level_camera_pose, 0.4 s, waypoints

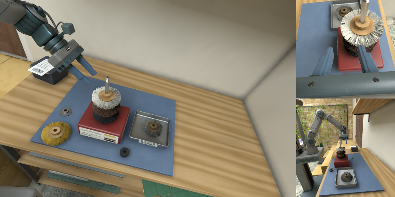R -129 373 436, 73 67 -12, -15 0 -99, 44. Camera 605, 16 70 70, 98 -22 0
R468593359573567488485500401044

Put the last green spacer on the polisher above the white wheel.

R472620380573567488485500401044
